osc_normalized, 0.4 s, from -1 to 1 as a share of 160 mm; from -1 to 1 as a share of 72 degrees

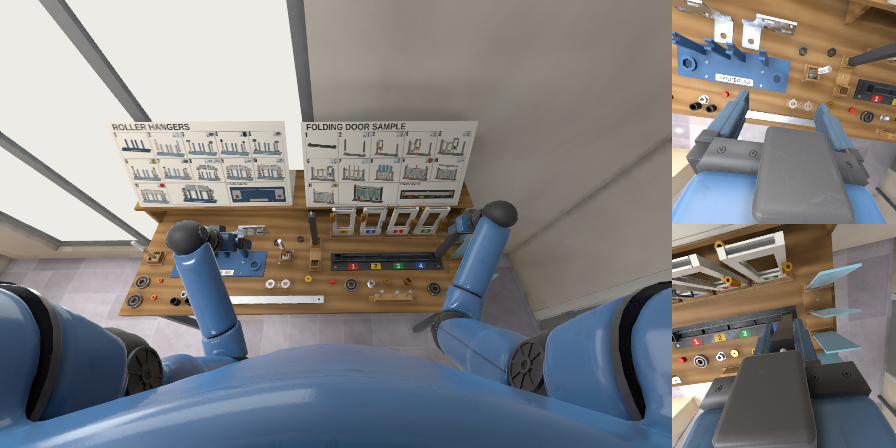R 523 -418 234, 34 0 -94, 0 -100 0, 28. L 438 320 294, 39 0 -92, 0 -100 0, 94. Base. Head 0 58. Camera 99 0 956, 53 0 -85, 0 -100 0

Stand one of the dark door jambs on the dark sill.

[0.013, 0.005, -0.045, 0.000, 0.000, 0.007, 0.98, 0.000, 0.000, 0.000, 0.000, 0.000, 0.000, -1.00, 0.000, 0.000, 0.000, 0.000, 0.000]
